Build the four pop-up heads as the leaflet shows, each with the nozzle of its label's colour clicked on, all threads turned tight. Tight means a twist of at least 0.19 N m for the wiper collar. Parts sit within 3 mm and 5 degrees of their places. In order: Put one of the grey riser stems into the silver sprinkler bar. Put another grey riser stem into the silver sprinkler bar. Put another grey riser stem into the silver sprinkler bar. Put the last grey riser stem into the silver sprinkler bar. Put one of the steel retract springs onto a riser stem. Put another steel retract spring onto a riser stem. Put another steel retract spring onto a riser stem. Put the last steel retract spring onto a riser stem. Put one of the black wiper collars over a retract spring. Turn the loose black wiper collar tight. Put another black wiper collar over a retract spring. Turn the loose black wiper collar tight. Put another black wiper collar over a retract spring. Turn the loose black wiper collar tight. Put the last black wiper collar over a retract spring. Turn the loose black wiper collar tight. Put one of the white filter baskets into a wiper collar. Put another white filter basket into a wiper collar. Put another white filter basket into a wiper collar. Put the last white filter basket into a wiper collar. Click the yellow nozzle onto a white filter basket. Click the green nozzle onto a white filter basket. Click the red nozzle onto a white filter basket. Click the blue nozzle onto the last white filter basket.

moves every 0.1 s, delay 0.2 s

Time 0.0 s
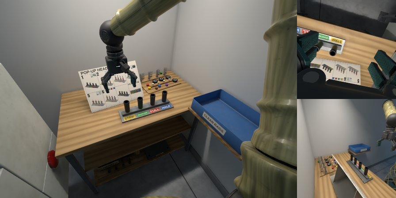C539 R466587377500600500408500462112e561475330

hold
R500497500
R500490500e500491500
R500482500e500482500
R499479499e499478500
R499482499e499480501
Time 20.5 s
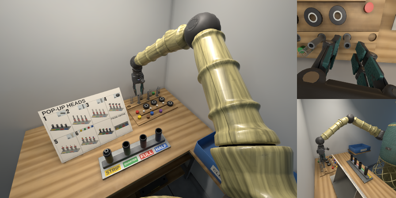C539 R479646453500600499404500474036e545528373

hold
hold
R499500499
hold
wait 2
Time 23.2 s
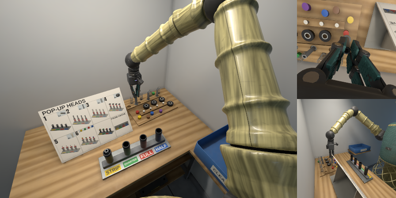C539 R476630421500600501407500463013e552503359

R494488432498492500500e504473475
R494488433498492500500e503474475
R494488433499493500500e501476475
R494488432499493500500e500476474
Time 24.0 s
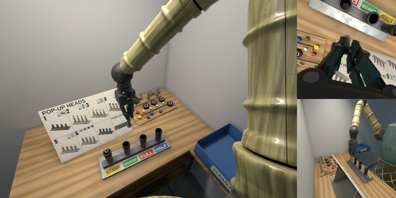C539 R472620364500600501417500444013e554479335

R497502465499498500500e493492490
R498508480499498500500e491498498
R498511492e491502503
R499508498e495503504
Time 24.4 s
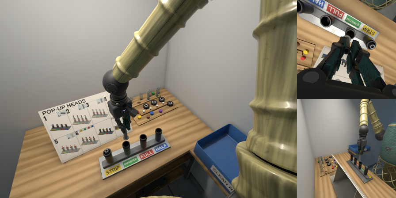C539 R471618344500600501420501439013e551473327

Re498501501
hold
hold
R500505500
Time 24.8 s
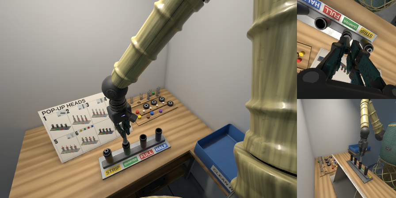C539 R470621341500600500421500439013e548473328

R500511500
R500512500
R499510500
R500513500
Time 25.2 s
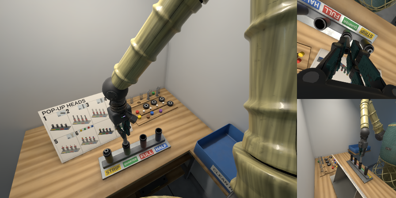C539 R470623341500600500421500439013e546474328

R500520500
R500529500
R499534500
R500529499e473511510
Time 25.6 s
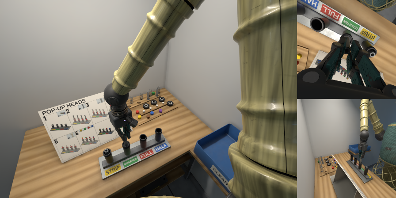C539 R470630342500600500421500439013e540475330

R500520499e482509508
R501511500e489505504
R500506500e493502501
Re496501500
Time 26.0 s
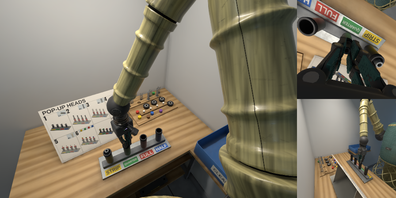C539 R470642341500600500421500439013e529480334

hold
hold
R500500500
R500498499500500500517
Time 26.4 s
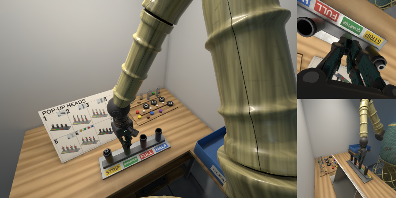C539 R470643342500600501421501439013e527480335

hold
hold
R500500500
R500498501
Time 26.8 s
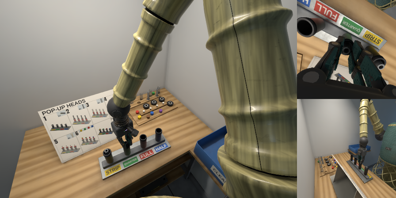C539 R470643341500600500421501439030e527480334

R500488500
R500476503
R504467517500502500500
R508466534499503500506
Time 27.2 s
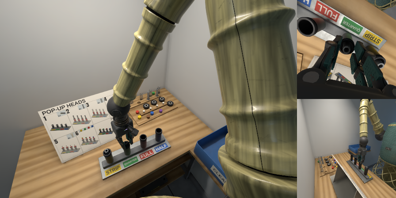C539 R470641341500600500421500439030e530479334

R512481551499504500500e544510515
R514498562500505500500e530519523
R514507567500506500500e521523526
R515508568501507500500e517523525
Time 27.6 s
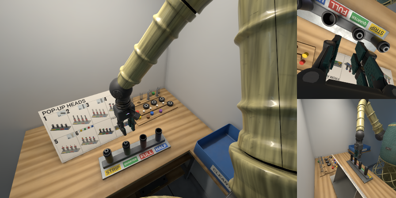C539 R473628355500600500419500442036e547479336

R516508568501507499500e513524524
R516508568501507499500e510525523
R515508568501507499500e508525522
R515508567501507500500e506526522
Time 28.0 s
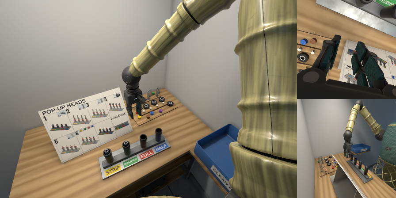C539 R479631384500600499413499450036e557490347

R515508567501507500500e504527522
R515508568501507500500e501529522
R515508568501507500500e499530521
R515508568502506499500e496531521
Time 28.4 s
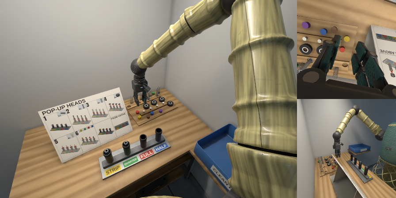C539 R486634413500600499409499459036e560501357

R515507568502506499500e493533522
R514508567501506500500e491536522
R513512562501505500500e488538521
R512516553501504499500e488538518
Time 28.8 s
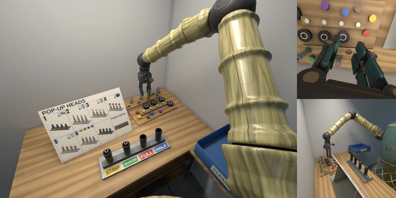C539 R492637442500600499405500468036e560515366

R507519533e490529513
R501520513502501500500
R499513502
hold
